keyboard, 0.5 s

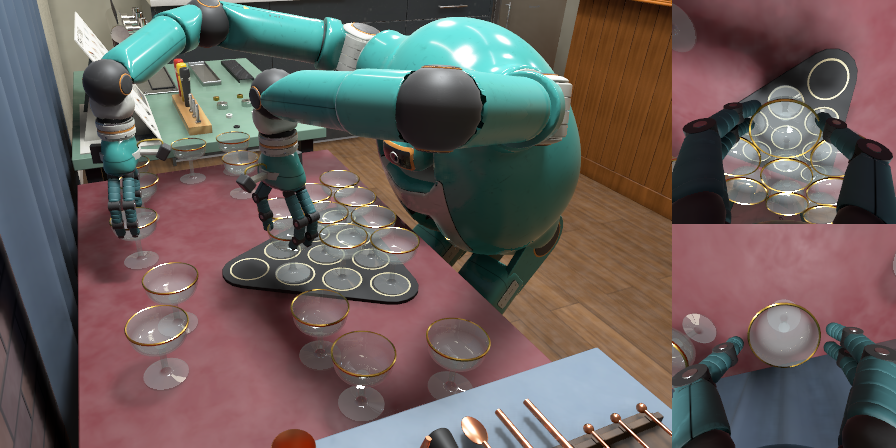R -359 469 864, 0 100 0, 16 0 -99, 91, tips 0 -55 146, 12 54 147, -12 54 147. L -80 464 796, 3 100 0, -72 2 69, 64, tips 0 44 145, 12 -32 146, -12 -41 147. Base. Camera 1290, 1 49 87, 100 -1 0

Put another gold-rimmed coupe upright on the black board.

R> f6 x13 thumb 0 13 0 index 0 -9 0 middle 0 -8 0 L> d1 f6 x15 thumb 0 6 1 index 0 -2 1 middle 0 -8 2
